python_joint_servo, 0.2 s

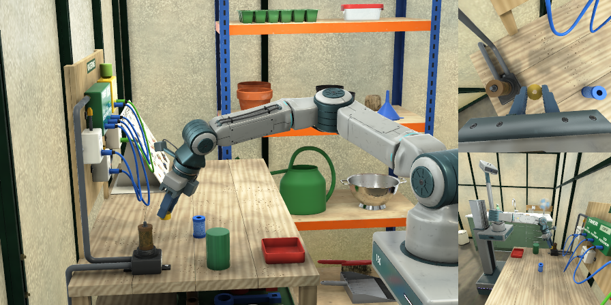R joints 70 76 81 91 -97 63 -130, 653 -306 130, 41 -21 -89, -43 -90 1, 27. Torso joints 552. Base. Camera 577 1207 650, -6 -97 -24, -100 6 -2
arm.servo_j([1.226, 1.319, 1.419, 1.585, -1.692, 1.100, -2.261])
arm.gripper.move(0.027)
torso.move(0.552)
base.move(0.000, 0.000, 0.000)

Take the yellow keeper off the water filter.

arm.servo_j([1.263, 1.372, 1.359, 1.607, -1.773, 1.053, -2.199])
arm.gripper.move(0.001)
torso.move(0.553)
